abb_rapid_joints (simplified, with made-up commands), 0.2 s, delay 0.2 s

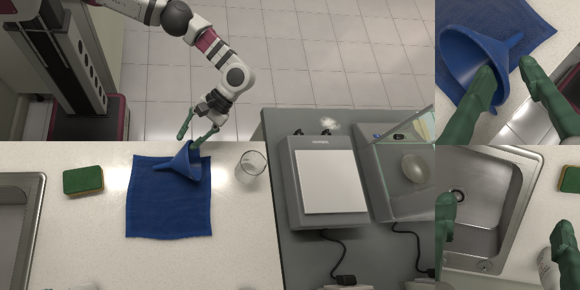R joints 105 0 17 -157 114 -152, 525 52 255, 0 0 -100, 0 100 0, 100. L joints 9 73 44 -59 86 -75, 414 516 95, 49 -56 -67, -57 -79 24, 26. Torso joints 774. Camera 717 487 796, -38 14 -92, 5 99 13
T_ROB_R: MoveAbsJ [104.9,-0.2,16.9,-157.1,114.1,-152.2], v10, fine, tool0;
T_ROB_R: g_MoveTo 100.0;
T_ROB_L: MoveAbsJ [9.0,73.2,44.0,-59.3,86.2,-75.2], v10, fine, tool0;
T_ROB_L: g_MoveTo 26.4;
Set_torso [774.0];

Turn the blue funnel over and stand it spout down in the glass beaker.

T_ROB_R: MoveAbsJ [105.0,-0.2,16.4,-157.1,113.8,-152.3], v10, fine, tool0;
T_ROB_L: MoveAbsJ [9.9,71.7,44.4,-61.0,85.4,-74.9], v40, fine, tool0;
